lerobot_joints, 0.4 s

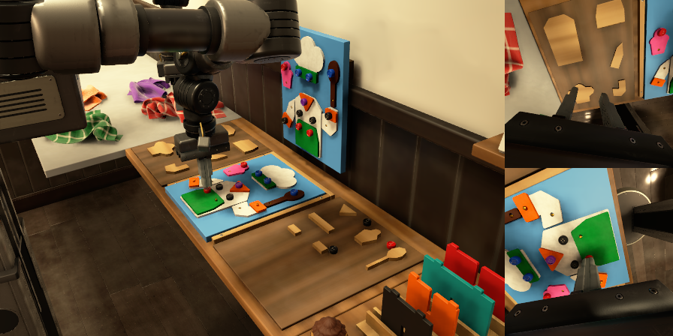R joints 83 -3 -113 110 -70 -14 108, 352 -11 55, 0 0 -100, -100 -6 0, 0. L joints 104 37 -125 137 -64 -10 -12, 365 262 149, 0 0 -100, -28 -96 0, 41. Torso joints 893. Base. Camera 153 -964 607, 27 83 -48, 94 -34 -6
{"right_j1.pos": 83.0, "right_j2.pos": -2.9, "right_j3.pos": -113.3, "right_j4.pos": 110.1, "right_j5.pos": -70.4, "right_j6.pos": -14.1, "right_j7.pos": 108.5, "right_grip.pos": 0, "left_j1.pos": 104.5, "left_j2.pos": 37.2, "left_j3.pos": -124.7, "left_j4.pos": 137.1, "left_j5.pos": -63.8, "left_j6.pos": -10.1, "left_j7.pos": -12.5, "left_grip.pos": 37, "t1.pos": 893.1, "forward.pos": 0.0, "left.pos": 0.0, "turn_left.pos": 0.0}

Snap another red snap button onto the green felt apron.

{"right_j1.pos": 82.2, "right_j2.pos": -3.0, "right_j3.pos": -113.7, "right_j4.pos": 109.2, "right_j5.pos": -70.0, "right_j6.pos": -14.7, "right_j7.pos": 107.6, "right_grip.pos": 0, "left_j1.pos": 104.4, "left_j2.pos": 37.2, "left_j3.pos": -124.7, "left_j4.pos": 137.1, "left_j5.pos": -63.8, "left_j6.pos": -10.1, "left_j7.pos": -12.5, "left_grip.pos": 37, "t1.pos": 893.1, "forward.pos": -0.1, "left.pos": 0.0, "turn_left.pos": 0.0}
